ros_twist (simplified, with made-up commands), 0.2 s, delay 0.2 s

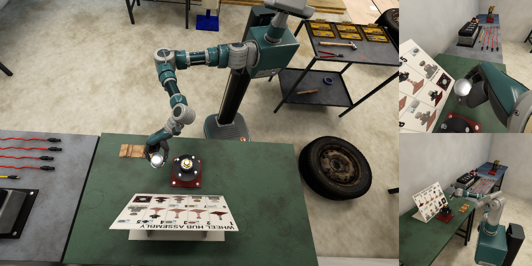R 453 -616 203, 60 -16 -78, -25 -97 0, 29, tips 15 15 125, 16 74 125, 6 45 63, -10 43 56, -22 42 51. Base. Camera 739 -552 964, -43 16 -89, 22 97 7

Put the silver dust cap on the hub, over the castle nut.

twist: {linear: {x: 0.041, y: 0.208, z: 0.039}, angular: {x: -0.01, y: -0.01, z: 0.15}}
gripper: {position: 0.014}
thumb: {thumb_x: 0.000, thumb_y: 0.000, thumb_z: 0.000}
index: {index_x: 0.000, index_y: 0.000, index_z: 0.000}
middle: {middle_x: 0.000, middle_y: 0.000, middle_z: 0.000}
ring: {ring_x: 0.000, ring_y: 0.000, ring_z: 0.000}
little: {little_x: 0.000, little_y: 0.000, little_z: 0.000}
cmd_vel: {linear: {x: 0.000, y: 0.000}, angular: {z: 0.00}}
